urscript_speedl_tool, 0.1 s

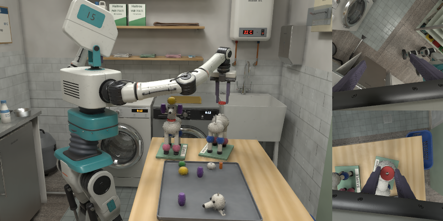R 305 349 1539, 5 99 16, 95 0 -32, 40. L -484 183 2041, 0 100 0, 68 0 -73, 128. Base. Camera 621, 0 25 97, 100 -1 0

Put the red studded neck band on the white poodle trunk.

speedl(in_tool([-0.006, -0.004, 0.025, 0.00, 0.00, 0.00]), a=5) # right
rq_move(203) # right
speedl(in_tool([0.000, 0.000, 0.000, 0.00, 0.00, 0.00]), a=5) # left
rq_move(0) # left
set_base([0.000, 0.000, 0.00])
